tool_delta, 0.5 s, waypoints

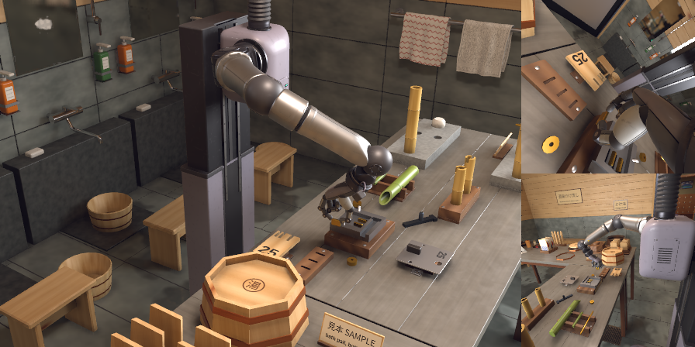R 181 782 1312, 4 100 -4, -83 6 56, 11, tips 14 22 91, 15 54 92, 5 38 53, -8 36 47. Base. Camera 874, 0 44 90, 100 0 0

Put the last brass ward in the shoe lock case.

R379484519505500500489t500505497i501493496m500500500r500500500 B500500500
